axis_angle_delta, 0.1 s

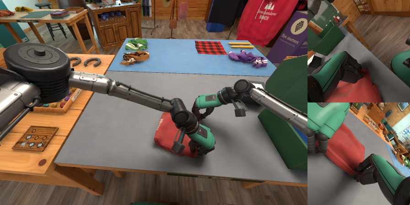R 517 -160 17, 1 5 -100, 17 98 5, 0, tips 16 35 126, 26 47 125, 5 49 126, -13 47 122, -28 49 109. L 349 -133 17, 0 1 -100, 17 98 2, 2, tips 15 -33 125, 21 -51 126, 4 -49 127, -12 -47 122, -28 -49 109. Base. Head 6 40. Camera 133 9 505, 68 7 -73, 10 -100 -1

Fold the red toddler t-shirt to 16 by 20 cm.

right position: 0.0 -0.1 -0.2; rotation: -0.23 0.95 0.22 0.2; thumb: 0.3 2.9 -1.2; index: -0.6 -1.1 -0.6; middle: 0.0 -0.9 -0.4; ring: 0.0 0.1 0.0; little: 0.0 0.0 0.0
left position: 0.0 0.0 -0.3; rotation: -0.09 0.98 -0.15 0.2; gripper: 0.0; thumb: 0.3 -2.8 -1.1; index: -0.1 1.2 -0.6; middle: 0.1 0.9 -0.5; ring: 0.0 0.0 0.0; little: 0.0 -0.1 0.0
base: 0.0 0.0 0.0
